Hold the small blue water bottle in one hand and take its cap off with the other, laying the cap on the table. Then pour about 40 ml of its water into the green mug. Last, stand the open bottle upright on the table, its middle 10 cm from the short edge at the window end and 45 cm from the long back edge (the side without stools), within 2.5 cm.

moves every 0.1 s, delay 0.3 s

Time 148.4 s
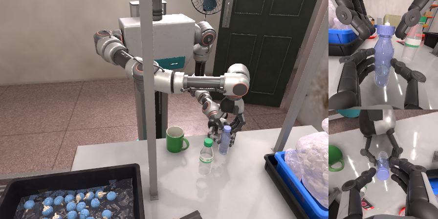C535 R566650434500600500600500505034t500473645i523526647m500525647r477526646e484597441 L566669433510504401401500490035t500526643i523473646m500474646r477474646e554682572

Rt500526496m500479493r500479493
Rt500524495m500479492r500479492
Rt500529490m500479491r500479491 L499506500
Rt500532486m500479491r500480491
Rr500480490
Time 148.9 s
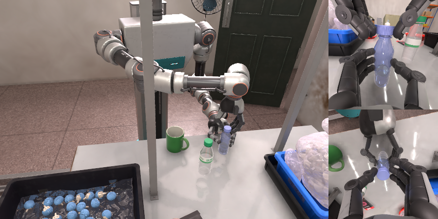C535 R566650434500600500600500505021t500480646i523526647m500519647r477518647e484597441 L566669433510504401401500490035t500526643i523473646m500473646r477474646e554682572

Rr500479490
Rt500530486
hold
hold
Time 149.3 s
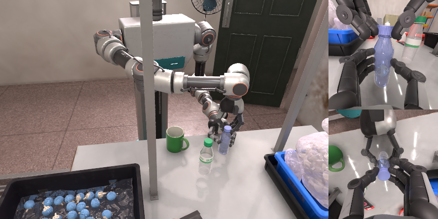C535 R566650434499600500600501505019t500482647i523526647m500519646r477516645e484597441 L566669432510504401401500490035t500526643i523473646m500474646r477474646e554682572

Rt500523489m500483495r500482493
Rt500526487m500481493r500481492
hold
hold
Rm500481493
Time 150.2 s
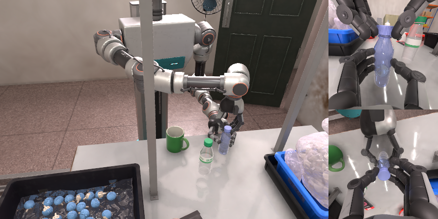C535 R566650434499600500600501505019t500482646i523526647m500519646r477516645e484597441 L566669432510504401401500490035t500526643i523473646m500474646r477474646e554682572

Rt500514495m500490497r500490497
Rt500500501m500499500r500499500
Rt500499500i500501500m500501500r500501500
Rt500499500i500502500m500502500r500502500
Rt500499499i500503500m500502500r500502500 Lt500470488
Rt500499499i500504500m500503500r500503500
Rt500490498i500508500m500507500r500508500
Rt500491498i500505500m500505500r500507501
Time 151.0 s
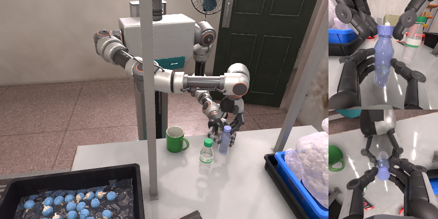C535 R566650434499600500600501505024t500479647i523527647m500520647r477518646e484597441 L566669433510504401401500490035t500526643i523473646m500474646r477474646e554682572

Rt500491497i500502500
Rt500498499i500498500
Rt500501500i500497500
R501500500i500496500r500501500
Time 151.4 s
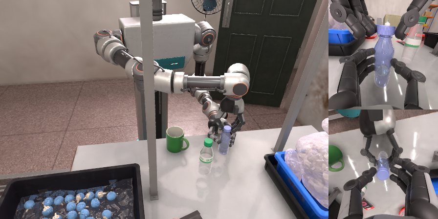C535 R566650434500600500600500505035t500473646i523533647m500525647r477524646e484597441 L566669433510504401401500490035t500526643i523474646m500474646r477474646e554682572

Ri500495500
hold
Rt500501500
hold
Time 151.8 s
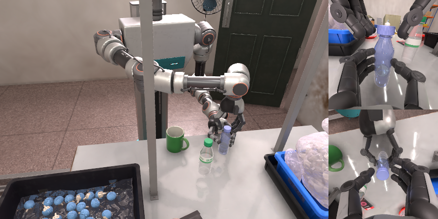C535 R566650434500600500600500505038t500471645i523531647m500526647r477526647e484597441 L566669433510504401401500490035t500526643i523474646m500474646r477474646e554681572

hold
Rt500521499m500488501r500489501
Rt500532489m500479493r500479493
Rt500533487m500479493r500479493
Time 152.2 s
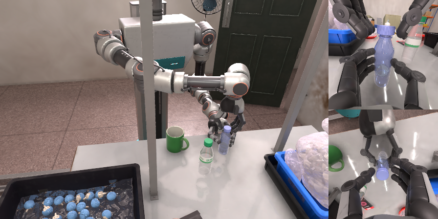C535 R566650434500600500600500505037t500472645i523527647m500526647r477526647e484597441 L566669433510504401401500490035t500526643i523474646m500474646r477474646e554681572

Rt500536477m500479491r500479491
Rt500536474m500479491r500480491
Rt500536474
Rt500535473
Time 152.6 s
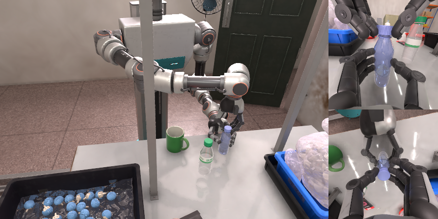C535 R566650434499600500600501505019t500482645i523527647m500519646r477517645e484597441 L566669432510504401401500490035t500526643i523473646m500474646r477474646e554682572

Rt500534473r500477490
Rt500534472
Rm501477491r499476490
Lt500471489i500523492
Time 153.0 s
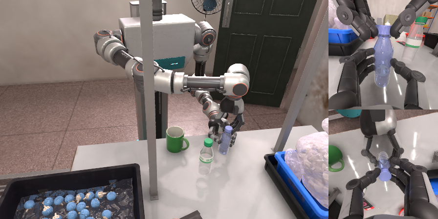C535 R566651434500600500600500505016t500486642i523527647m500520646r477519646e484597441 L566669432510504401401499490034t500525643i523473647m500473646r477474646e554682572

hold
R501498500500499501500
R501498500500495501500
R501498499500491501500
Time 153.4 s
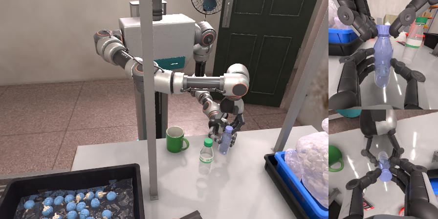C535 R566651434500600500600500505016t500488640i523527647m500521646r477521646e484597440 L566669432510504401401499490034t500525643i523472647m500473646r477474646e554682572

R500498499500487501500
R500498499500484501500
R500498499501482501500
R500498499501481501500
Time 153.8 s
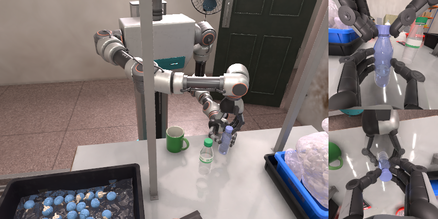C535 R566651434500600500599500512015t500488640i523527647m500521646r477521646e483597440 L566669432510504401401499490035t500525644i523472647m500473646r477474646e554682572

R500498499500481500500 Lt500469486
R500498499500480500500
R500498499500479501500 Lt500467485i500522492m500519494r500515495
R500497498500480501500t500528477m500483493r500472488 Lt500466483i500520494m500518495r500515496
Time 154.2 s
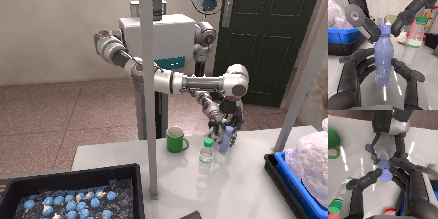C535 R565651433500600500593500536014t500489640i523527647m500521646r477521646e483597440 L566669432511504401401499489035t500527645i523473646m500474646r477476645e552682572

R501497497500479501500t500527479m499484494
R500497497500478501500t500524481m498489496
R499498496499477501500 Lt500468484m500520493r500518494
R499499495499476501500r500485492
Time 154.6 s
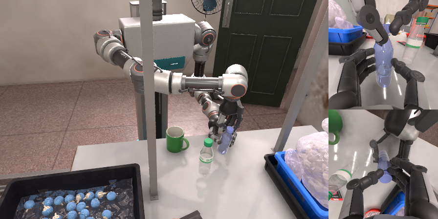C535 R565651433500600500580500560003t500494636i523527647m500514645r477522646e482597439 L566669432511504401401499489035t500527645i523472646m500474646r477476645e552682572

R499499495500478500500t500505495r500485491
R499499497500487500500r500485491
Rr500485490
R500499498r500485490
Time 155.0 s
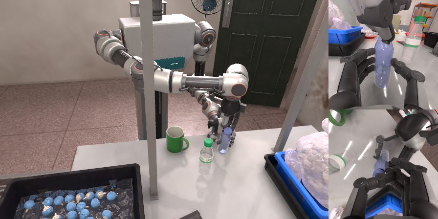C535 R565650432500600500555501584000t500515620i523527647m500511644r477506641e483596440 L565669432510504401400501490035t500526644i523474647m500474646r477475646e553682572

Rr500484490
R500500500500500500500r500484489 L500500500500500500500
R500500500r500484489
L501501501
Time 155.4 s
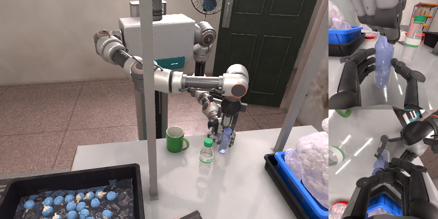C535 R565650432500600500544500590000t500515620i523527647m500511643r477503640e483595440 L565669432510504401400501490035t500527644i523474647m500474646r477475646e553682572

Rr500486489
Rr500486489
Rt500501502m500493497r500487490
R499497498t500502500m500497499r500494496
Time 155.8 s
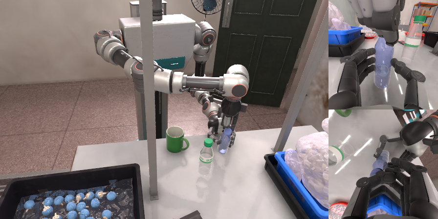C535 R565651432499600500544500590000t500516619i523527647m500511643r477499639e483596440 L565669432509505401400502491034t500526644i523474647m500474646r477475646e553682572

R499493498t500499500m500499500r500501501
R499488499t500499500i500501500m500501500r500502500
R500484500500502500500t500497501i500502500m500501500r500501499
R500484501500510500500i500504500m500502500r500500499
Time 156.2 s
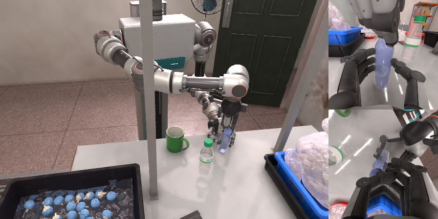C535 R565651432499600500544500590000t500516620i523527647m500512644r477498638e483596440 L565668432509505401400502491034t500526644i523474647m500474646r477475645e553682572

R500487502500520500500t500493505i500505500m500505500r500505501 Lt500469486i500518494r500519494
R499490503500531500500t500476517i500510500m500512502r500516505
R500493504500541500500t500470520i500514500m500518502r500524506
R502497503500545500500t500466519i500513500m500518502r500524506
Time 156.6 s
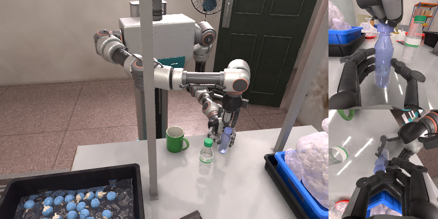C535 R565645432499600500550500587000t500514620i523528647m500514644r477501639e483592440 L565669432510504401400501490034t500526644i523474647m500474646r477475645e554682572

R503500501500546500500t500472511i500508500m500511501
R502501500500538500500t500479507i500502500m500504501
R502501500500527500500t500487502i500498500m500499500
R501501500500515500500i500496500m500497500r500502500
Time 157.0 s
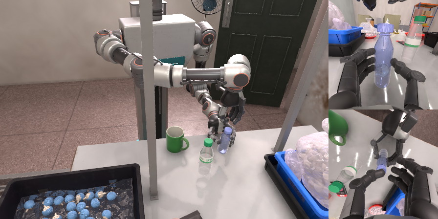C535 R565642433500600500588500547021t500490638i523541647m500529646r477522645e483591440 L565669432510504401400501490034t500526644i523474646m500474646r477475645e554682572

Rt500497500i500495500
R500500500500501500500t500498500i500495500
Ri500495500
Ri500495500
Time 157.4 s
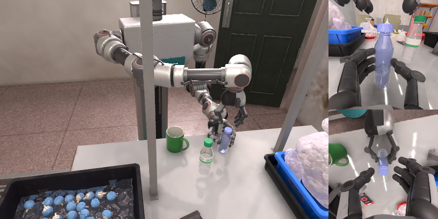C535 R566642434500600500600500505045t500469645i523542647m500532646r477530646e484591440 L565669432510504401400501490034t500526644i523474646m500474646r477475645e554682572

R500501500i500495500 L500502499
Ri500495500 L500504499
R500502501500499500500i500496500 L500506501
R500503502 L499507503499500501500
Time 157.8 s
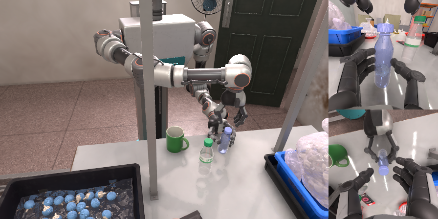C535 R566642434500600500600500504045t500468645i523537647m500531646r477531646e484591440 L565669432510504401400501490034t500526644i523474646m500474646r477475645e554682572

R500503501 L499508504
R500503501500499500500 L499509504
R500503501 Lt500470487m500520493r500520493
L499507501
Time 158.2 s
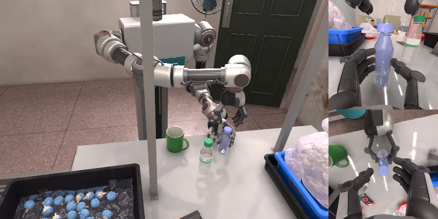C535 R566642434500600500600500505046t500468645i523532647m500531646r477531646e484592440 L565669433510502401401501490034t500526644i523474646m500474646r477475646e555681573

R501502499
hold
hold
R500503499t500501500i500498500m500499500r500499500
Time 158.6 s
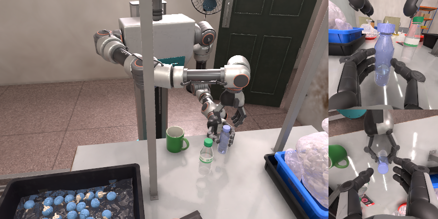C535 R566643435500600500600500506046t500468645i523532647m500531646r477531646e483592440 L565669434510501401401500490034t500526644i523474646m500474646r477474646e556681574

R500507499i500499500m500500501r500500501
R501512499t500511498i500494499m500495499r500495499
R501515499t500502500i500497500m500498500r500498500
R501513499t500507498i500495499m500495499r500495499
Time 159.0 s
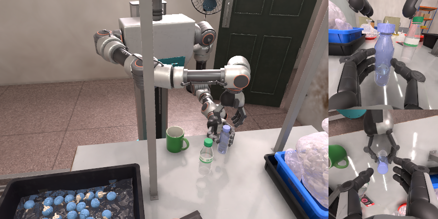C535 R566644435500600500600500506045t500468645i523531647m500531646r477531646e483593440 L565669434510501401401500490034t500526644i523474646m500474646r477474646e556681574

R500509499t500520493i500488497m500488497r500488497
Rt500504500i500498500m500498500r500498500
R501502499t500496502i500502501m500501501r500501501
Rt500490503
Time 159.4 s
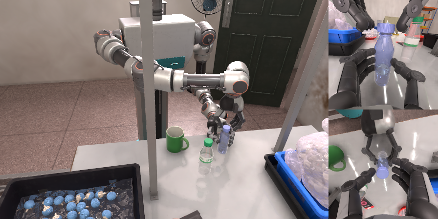C535 R566649435500600500600500506037t500473644i523527646m500528646r477528646e483596440 L565669434510501401401500490034t500526644i523474646m500474646r477474646e556681574

Rt500491502r500503501 Lr500521492
R500501499t500495501
Rt500499500
hold
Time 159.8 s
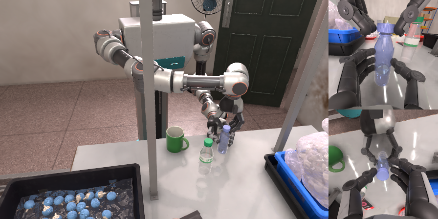C535 R566650435500600500600500506033t500475644i523525646m500525646r477525646e483596440 L565669434510501401401500490034t500526644i523474646m500474646r477474646e556681574

R502501498
Rt500501500
R501500498
hold
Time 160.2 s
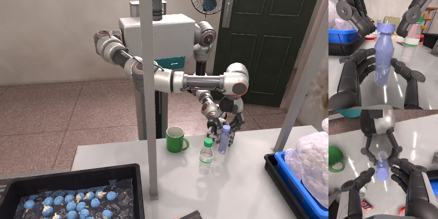C535 R566650435500600500600500506037t500471645i523526647m500526647r477526647e483596440 L565669434510501401401500490034t500526644i523474646m500474646r477474646e556681574

hold
hold
Rt500520499m500487500r500487500
Rt500531490m500479493r500479493
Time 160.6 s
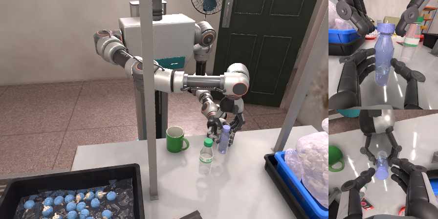C535 R566650434500600500600500506037t500472645i523526647m500526647r477526647e484596440 L565669434510501401401500490034t500526644i523474646m500474646r477474646e556681574

Rt500532488m500479493r500479493
Rt500535480m500479491r500479491 Lt500471488i500518495m500521492
Rt500536476m500479491r500480490
Rt500536474
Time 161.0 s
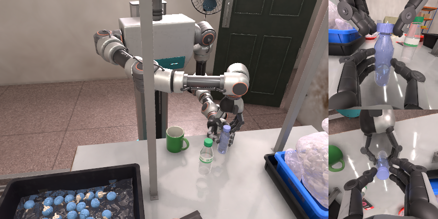C535 R566650434500600500600500506022t500480645i523526647m500519647r477517646e484596440 L565669434510501401401500490034t500526644i523474646m500474646r477475646e556681574

hold
Rt500535473
Rr499477490
hold
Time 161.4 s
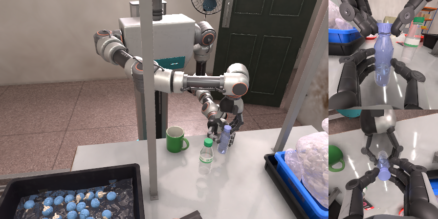C535 R566650434499600500600501506019t500484643i523526647m500520646r477517645e483596440 L565669434510501401401500490034t500526644i523473646m500474646r477475646e556681574

hold
R501499500500495500500
R501499501500490500500
R501499501501486501500 L498507501502501499500
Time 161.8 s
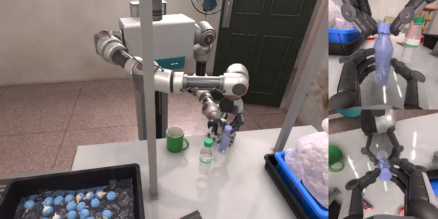C535 R566651434500600500600500506018t500486641i523526647m500522646r477519645e483596440 L566669434510501401401499490034t500526644i523473646m500474646r477475646e556681574

R500499501501484501500 Lt500471489r500521491
R500499501500482500500
R500499501500481500500
R500498501500480501500 Lt500469487i500517496r500519493
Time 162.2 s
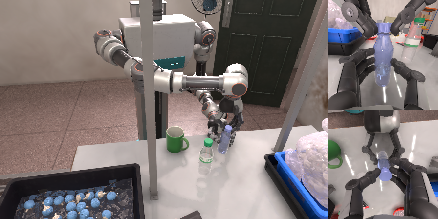C535 R566651434500600500598500518017t500486641i523526647m500521646r477519645e483596440 L566669434510501401401499490034t500526644i523473646m500474646r477475646e556681574

R500498502501480501500
R500499502501480501500m500475490
R500499501500479501500m500474490
R500498501500478501500
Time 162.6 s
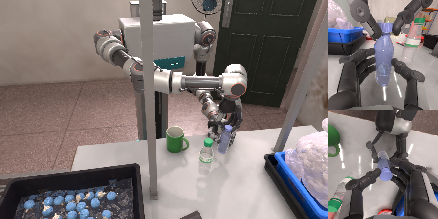C535 R565651434501600500591500542018t500487640i523526647m500523646r477519645e482596439 L566669434511501401401499489035t500527645i523474645m500475645r477476645e556681575

R500498501500476501500
R500499501500474501500
R499499501501473501500
R500499500501475501500
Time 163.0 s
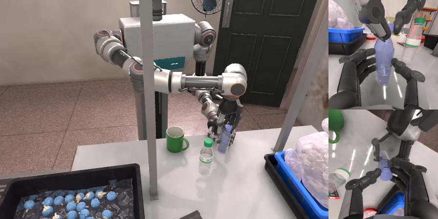C535 R564651434500600500576500565018t500487640i523526647m500523647r477519645e481596439 L566669434512501401401499488035t500528645i523474645m500476645r477477644e555681575

R500499500500479501500
R501499501499487500500
R501499501
R501499501500499501500
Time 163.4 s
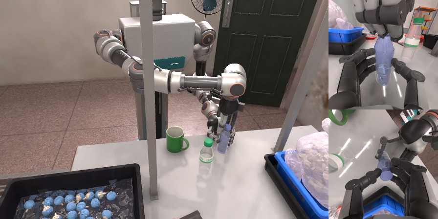C535 R564651434500600501548499588018t500487640i523526647m500523647r477519646e481596438 L565669435510501401401499490034t500527645i523474645m500475645r477477645e556681575

hold
hold
Rt500514494i500497500m500498500r500501501
Rt500490505i500495500m500499500r500502501 Lm500518494
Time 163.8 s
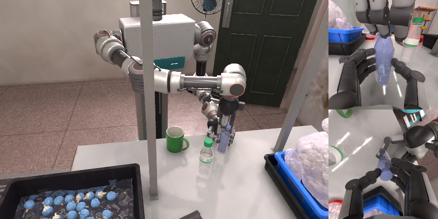C535 R563651434500600500539500592018t500487640i523526647m500523647r477519646e481595438 L565669435510501400400499490034t500527645i523474645m500475645r477477645e557681575

Ri500495500
Ri500495500
Ri500495500 Lt500470488i500515497
Ri500495500
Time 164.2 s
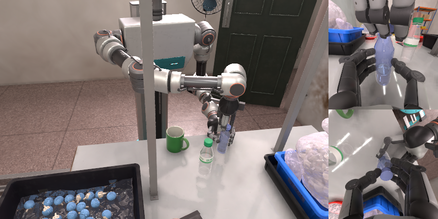C535 R563650434500600500539500592021t500486641i523525647m500525647r477521646e481595438 L565669435510501400400499490034t500527645i523474645m500475645r477477645e557681575

Ri500495500
Ri500495500
Ri500495500
Ri500495500
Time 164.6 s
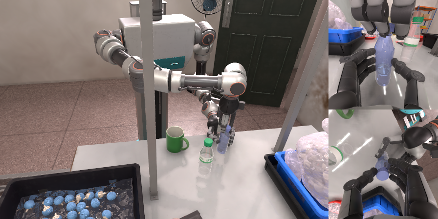C535 R564650434500600500538500592028t500477645i523519647m500523647r477521647e481595438 L565669434510502400400500490034t500527645i523474646m500475645r477476645e557681575

Ri500495500
Ri500495500
Ri500494500
Ri500494500
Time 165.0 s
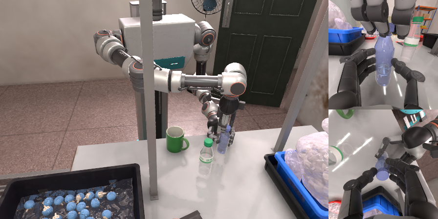C535 R564650434500600500538500592028t500476645i523513647m500523647r477521647e481595438 L565669434510502400400500490034t500527645i523474646m500475645r477476645e557681575

Ri500499500m500499500
Rt500514495i500495497m500492498r500493498
Rt500526488i500489493m500486495r500486495
Rt500534482i500484491m500482493r500482493
